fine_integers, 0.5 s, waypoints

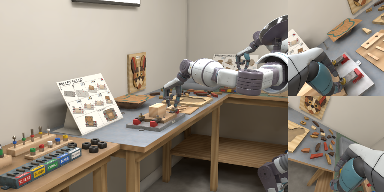R 569 -333 224, -1 0 -100, 100 -1 -1, 14, tips 22 34 153, 23 82 155, 8 55 93. L 554 559 92, 0 0 -100, -99 -16 0, 9, tips 22 -37 154, 23 -79 155, 9 -54 93. Base. Camera -806 2355 555, 65 -74 -18, -75 -66 -1
56869,-33258,22394,-22245,-22115,51,1368,2175,3421,15312,2295,8172,15455,828,5486,9286,55380,55905,9232,-23902,20334,25,883,2154,-3724,15362,2317,-7904,15525,874,-5390,9272,0,0,0

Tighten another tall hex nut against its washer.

56907,-33233,22384,-22245,-22114,54,1402,2191,3424,15313,2282,8156,15449,832,5509,9231,55583,55204,7392,-22892,21462,49,879,2160,-3729,15366,2335,-7901,15453,872,-5395,9289,-4,8,0
